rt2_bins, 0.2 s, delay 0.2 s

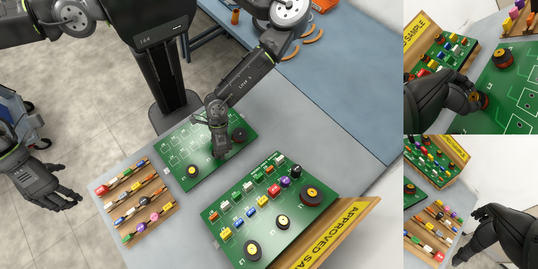R 454 -410 245, 0 0 -100, 99 14 0, 81, tips 13 -10 103, 18 89 104, 3 90 105, -11 90 102, -24 88 86. L 521 -9 38, -1 1 -100, -97 26 1, 18, tips 14 -22 104, 20 -53 105, 5 -53 105, -9 -36 47, -18 -35 43. Base. Camera 658 -136 702, -32 15 -94, 48 88 -2

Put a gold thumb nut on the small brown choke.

0 128 128 128 128 128 128 0 128 128 128 128 128 128 128 128 128 128 128 128 128 128 128 128 128 129 128 127 123 197 129 134 130 129 123 129 128 124 129 128 128 128 128 128 128 128 128 128
